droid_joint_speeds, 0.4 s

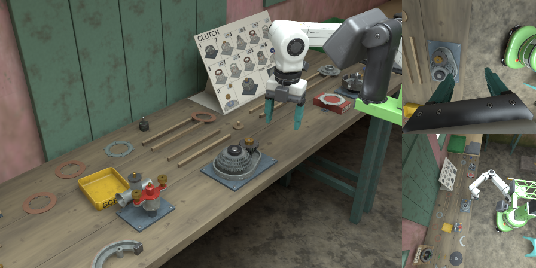R joints 53 88 -84 109 -90 96 130, 742 15 1007, 0 0 -100, -96 -28 0, 70. Torso joints 402. Base. Camera 158 917 1625, 60 -60 -53, -71 -70 -2

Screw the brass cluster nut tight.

[0.01, 0.01, -0.02, 0.01, 0.00, -0.02, 0.00, 0.25, 0.007, 0.000, 0.000, 0.000]
